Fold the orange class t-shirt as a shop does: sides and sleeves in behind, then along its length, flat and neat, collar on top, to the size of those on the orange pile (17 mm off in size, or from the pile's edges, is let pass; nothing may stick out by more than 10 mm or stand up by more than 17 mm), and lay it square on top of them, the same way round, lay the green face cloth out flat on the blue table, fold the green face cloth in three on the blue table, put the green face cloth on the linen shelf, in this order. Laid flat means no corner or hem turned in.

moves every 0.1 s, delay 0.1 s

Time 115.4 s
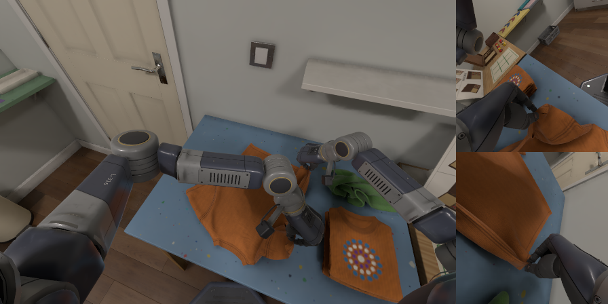C550 R573654363536592517420521556000t515539626i516554626m506545563r490543556l478542551e609599272 L543641293493600504416492553000t515461625i516446626m506455563r490457556l478458551e450584319

R498499500500500500500 L498499500500500499500
R496498501 L490494504499500497500
R494497502499500498500 L482490509498500496500
R494496503498500497500 L478489512497500496500
R494496504498501497500 L477490514497500495500e469503497
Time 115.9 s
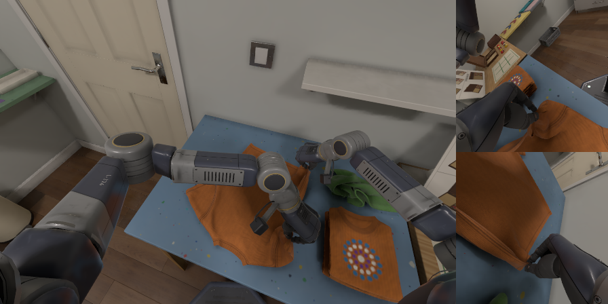C550 R572653364538591516420523555000t515539626i516554626m506545563r490543556l478542551e609598274 L538638297498600501415498553000t515461625i516446626m506455563r490457556l478458551e441585319

R494497504498501497500 L477492514497500495500
R494498503498501496500 L478497513497500495500
R494499503498501496500 L479501511497501495500
R493500503498500496500 L480503511497500495500
R493501503498500496500 L480505512497500496500
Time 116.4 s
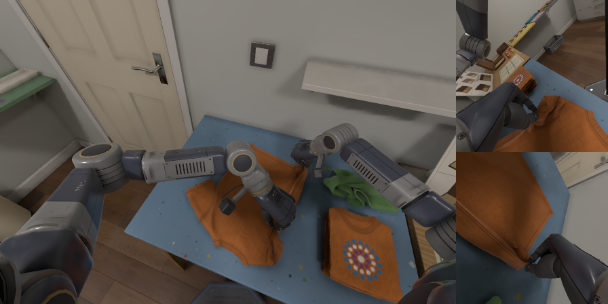C550 R569652366544589512423531555000t515539626i516554626m506545563r490543556l478542551e607595281 L527638304509600496416509553000t515461625i516446626m506455563r490457556l478458551e426591314

R493501503498501496500 L481508512496500496500
R493501504498501496500 L482509511496500495500e482512488
R492502504498501497500 L482510510497500495500
R493502503498501497500 L483512510497500495500
R494502503499500497500 L485514509497500495500
